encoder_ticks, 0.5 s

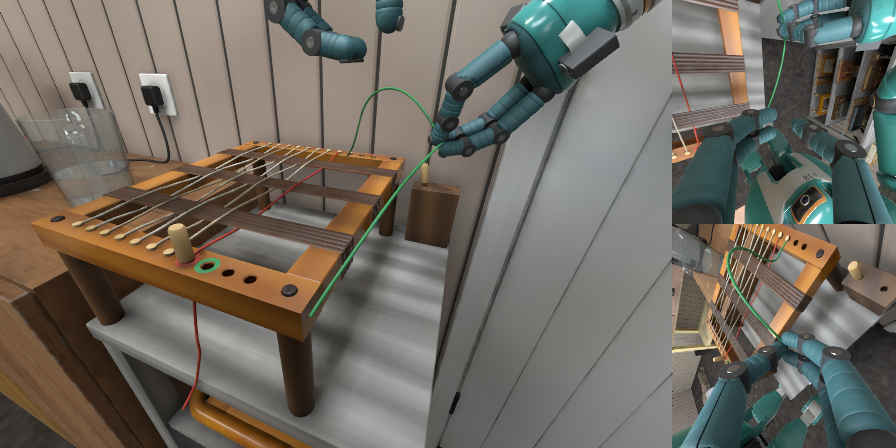R joints 65 37 -26 91 84 -84 114, 530 -34 207, 3 67 -75, 45 -67 -58, 0, tips 0 -5 147, 12 6 147, -12 5 148. L joints 105 66 -73 108 -58 66 -41, 431 49 299, -11 -51 -85, -19 -83 52, 15, tips 0 17 145, 12 -16 146, -12 -16 146. Torso joints 451. Base. Head 12 30. Camera 194 19 278, 85 18 -50, 21 -98 0
2789,2468,1755,3088,3002,1089,3340,0,0,-5,147,12,6,147,-12,5,148,3240,2796,1220,3278,1383,2799,1584,15,0,17,145,12,-16,146,-12,-16,146,451,0,0,2048,2184,2390

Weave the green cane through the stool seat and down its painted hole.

2886,2412,1777,2895,3125,1004,3336,0,0,1,144,12,2,146,-12,0,145,3240,2796,1220,3278,1383,2799,1584,15,0,17,145,12,-16,146,-12,-16,146,451,0,0,2048,2184,2390
